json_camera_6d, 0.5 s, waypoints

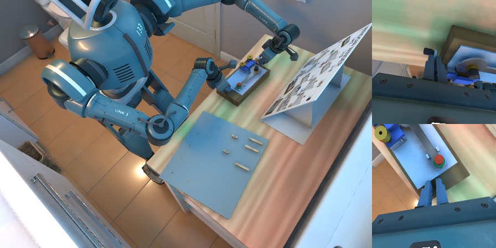R 181 -158 1052, 55 25 80, 38 77 -51, 11. L 350 -291 1116, -18 22 96, -70 65 -29, 3. Base. Camera 894, -12 -50 -86
{"right": {"position": [0.181, -0.158, 1.052], "rotation": [0.744, -0.585, -0.323, 0.385, 0.770, -0.509], "gripper": 0.011}, "left": {"position": [0.350, -0.291, 1.116], "rotation": [0.686, 0.727, -0.039, -0.704, 0.649, -0.288], "gripper": 0.003}, "base": [0.000, 0.000, 0.000]}

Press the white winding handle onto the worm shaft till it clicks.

{"right": {"position": [0.181, -0.152, 1.061], "rotation": [0.754, -0.579, -0.310, 0.383, 0.771, -0.510], "gripper": 0.012}, "left": {"position": [0.352, -0.291, 1.115], "rotation": [0.685, 0.728, -0.039, -0.704, 0.648, -0.290], "gripper": 0.018}, "base": [0.000, 0.000, 0.000]}
